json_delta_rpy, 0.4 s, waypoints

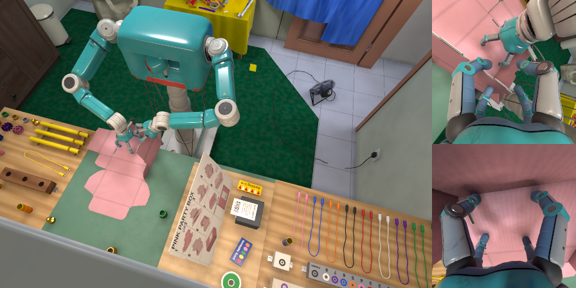R 415 -139 14, 1 0 -100, 81 58 0, 105, tips 0 -56 123, 62 0 123, 0 62 122, -51 0 123. L 401 -25 150, -1 -64 -77, -1 -77 64, 61, tips 0 36 123, 35 0 123, 0 -38 123, -37 0 123. Base. Camera 933 481 1253, -45 -11 -88, -25 97 1

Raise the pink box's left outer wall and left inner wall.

{"right": {"position": {"x": -1.0, "y": -3.0, "z": 6.6}, "rotation": {"roll": 0.2, "pitch": 0.7, "yaw": -0.1}, "grip": 0.80, "thumb": {"thumb_x": 0.0, "thumb_y": -1.6, "thumb_z": -1.0}, "index": {"index_x": -6.0, "index_y": 0.0, "index_z": 0.6}, "middle": {"middle_x": 0.0, "middle_y": -6.9, "middle_z": 0.6}, "ring": {"ring_x": -15.8, "ring_y": 0.0, "ring_z": -0.3}}, "left": {"position": {"x": 10.7, "y": 36.9, "z": 49.5}, "rotation": {"roll": 0.6, "pitch": -1.8, "yaw": -4.9}, "grip": 0.60, "thumb": {"thumb_x": 0.0, "thumb_y": 13.0, "thumb_z": 0.0}, "index": {"index_x": 14.7, "index_y": 0.0, "index_z": 0.1}, "middle": {"middle_x": 0.0, "middle_y": -10.5, "middle_z": -0.9}, "ring": {"ring_x": -12.5, "ring_y": 0.0, "ring_z": 0.0}}, "base": {"forward": -0.2, "left": 0.0, "turn_left": 0.0}}
